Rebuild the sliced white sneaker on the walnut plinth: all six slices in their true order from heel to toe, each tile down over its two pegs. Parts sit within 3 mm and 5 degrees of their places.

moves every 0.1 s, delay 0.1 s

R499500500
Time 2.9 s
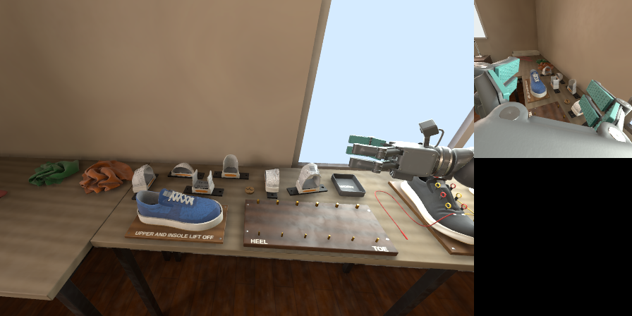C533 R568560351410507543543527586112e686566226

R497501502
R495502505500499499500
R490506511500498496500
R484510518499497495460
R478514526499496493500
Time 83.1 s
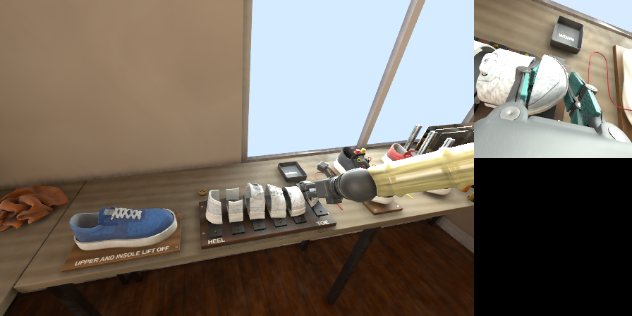C533 R570623384486570570598500520053e647507282

hold
hold
R499500499
R500502499500501500500
R500504500
R500505500
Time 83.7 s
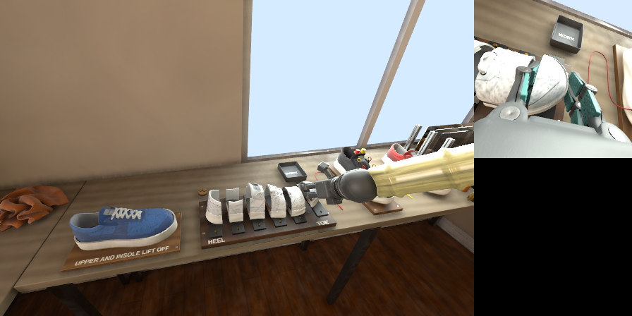C533 R571624384486570570598500519053e648508282

R499505500
R499505500
R499506499
R500506499
R500505499
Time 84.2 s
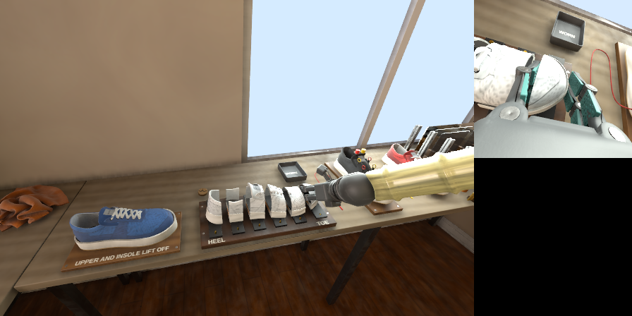C533 R570627384486570570598500519053e650511284

R500504499
R500503499
R500502499
hold
hold
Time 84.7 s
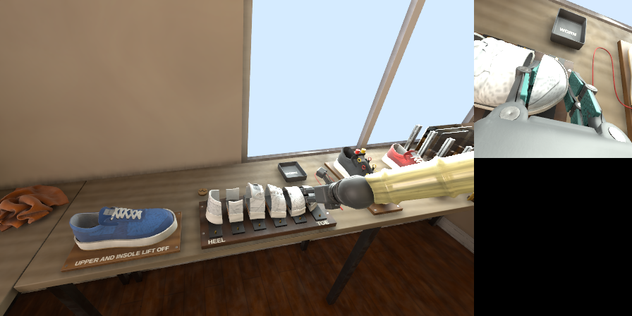C533 R571629385486570570598500519053e650513284

R499500500500500500510
R499500500500500500505
hold
R498500500
hold
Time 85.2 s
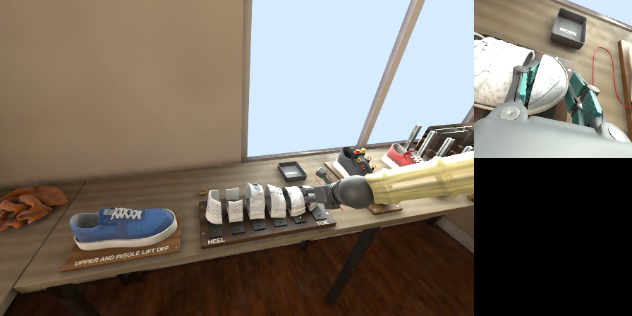C533 R570629385486570570598501519057e650513285

hold
R499500500
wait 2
R499497500
R499493500
R499486500
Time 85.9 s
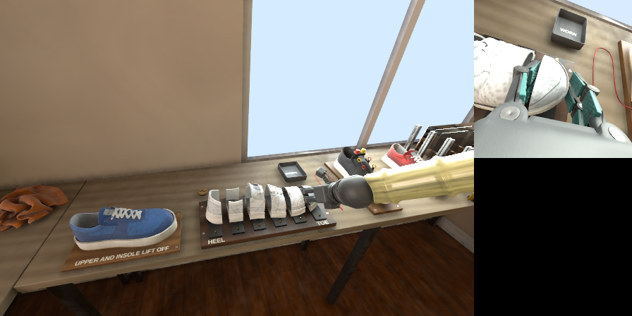C533 R570628385486570570598501519058e649511284

R499480500e489478491
R500473500e485471486
R500467500e483467482
R500460499e478461477
R500456496500500500540e473457472
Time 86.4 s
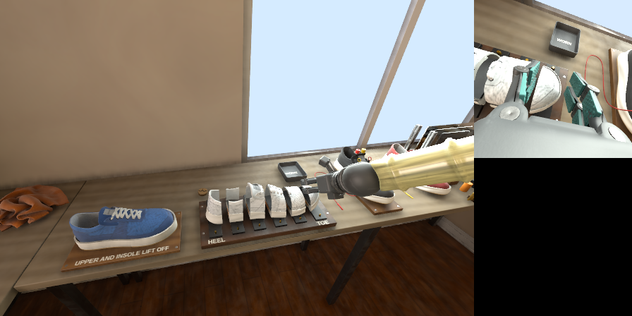C533 R570614385486570570598501519058e641496275

R500456489500500500540e472457466
R502459483500500500540e473460462
R504467483500501500527e475467465
R503476485e478475472
R501486490499500499500e484483481
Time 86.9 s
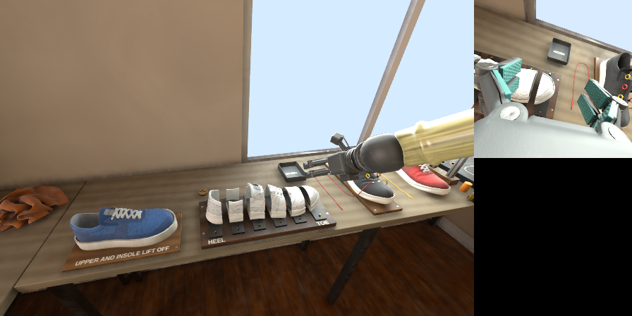C533 R572593378486569571598501519112e629476257

R501491494e489489489
Re493494495
hold
R499500500
hold
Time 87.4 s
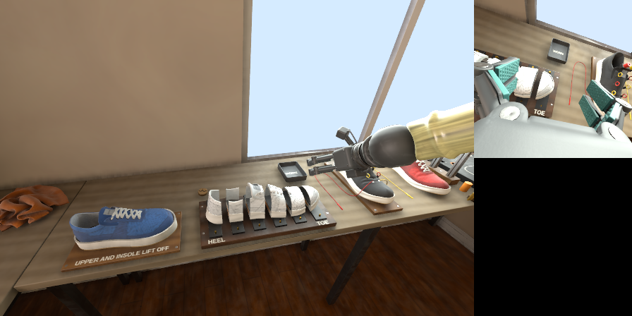C533 R572590375486570570598500519112e625473253

R499499500
hold
hold
hold
hold
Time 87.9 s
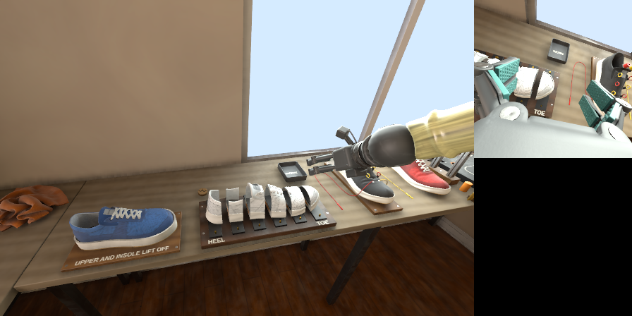C533 R572590375486570570598500519112e625473253

hold
hold
hold
hold
hold
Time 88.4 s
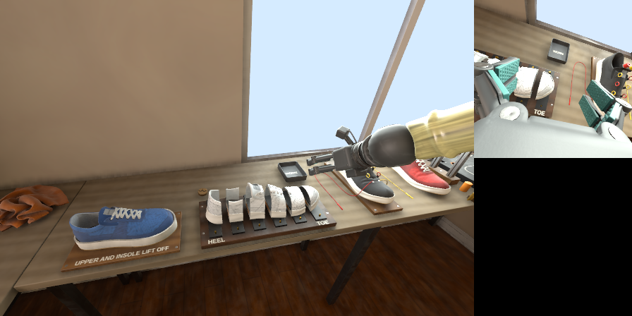C533 R572590375486570570598500519112e625473253

hold
hold
R500500500
hold
hold
hold
hold
hold
hold
R499500500
done
